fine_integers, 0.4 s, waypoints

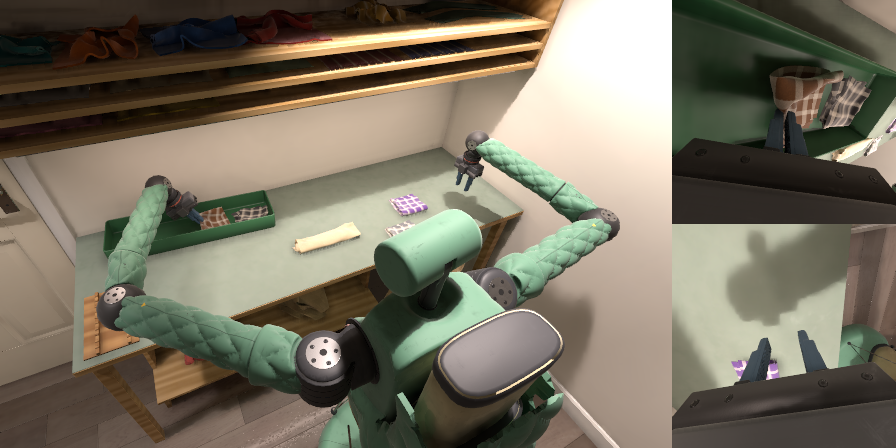R 601 -667 133, 0 0 -100, -100 -7 0, 39. L 924 381 55, -4 -48 -87, -8 -87 49, 4. Base. Camera -263 420 1045, 64 -36 -68, -45 -89 4
60104,-66697,13272,23026,-21361,-54,3891,92368,38130,5536,26325,-1198,-292,434,0,0,0

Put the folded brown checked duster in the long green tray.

60113,-66707,13265,23030,-21367,-59,3891,92487,39371,3374,26209,-1205,-269,670,-1,5,0
